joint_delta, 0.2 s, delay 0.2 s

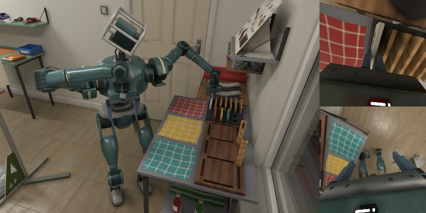R joints 122 32 -94 101 -61 98 -110, 403 -105 1101, 0 0 -100, 0 -100 0, 110. L joints 68 132 -103 98 -84 60 -77, 47 666 826, -6 6 -100, 65 76 1, 12. Torso joints 342. Base. Camera 1184 -295 1629, -77 36 -52, 41 91 2

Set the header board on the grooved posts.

L496501505511497500511488 B500500500
